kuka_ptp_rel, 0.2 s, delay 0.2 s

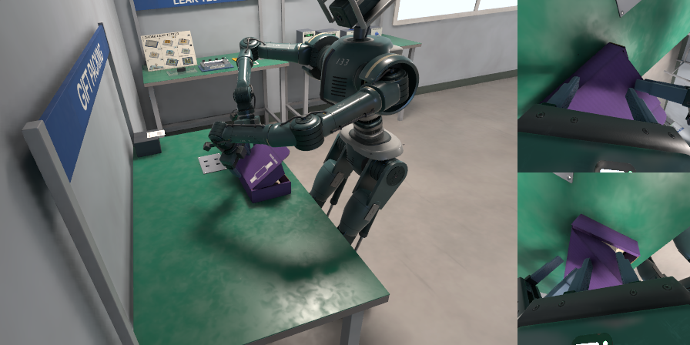R joints 98 40 -116 111 -83 50 117, 412 -87 102, -1 34 -94, -78 -59 -21, 44. L joints 77 13 -91 61 114 -81 -1, 476 -10 89, -39 -37 -84, -59 -60 54, 85. Torso joints 408. Base. Camera 717 1051 718, -23 -82 -53, -95 31 -6

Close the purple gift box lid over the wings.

R: PTP_REL {A1 0.90, A2 -0.33, A3 3.63, A4 -1.94, A5 6.81, A6 4.45, A7 -6.66}
R: GRIP(3.7)
L: PTP_REL {A1 -0.31, A2 0.25, A3 -0.08, A4 0.58, A5 -0.20, A6 0.36, A7 0.21}
L: GRIP(84.3)
